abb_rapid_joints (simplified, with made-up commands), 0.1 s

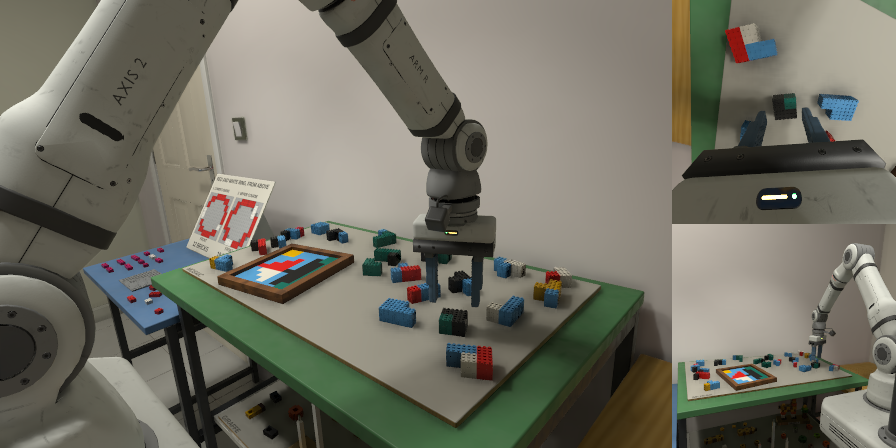R joints 8 32 107 0 42 -32, 571 -70 67, 0 0 -100, -41 91 1, 51. Torso joints 553. Base. Camera 59 -403 363, 63 73 -27, 74 -67 -8
MoveAbsJ [7.8,31.7,106.6,0.3,41.9,-32.5], v10, fine, tool0;
g_MoveTo 50.5;
Set_torso [552.8];
Set_base [0.0,0.0,0.0];

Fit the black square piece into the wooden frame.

MoveAbsJ [7.6,33.7,107.1,0.3,39.4,-32.3], v150, fine, tool0;
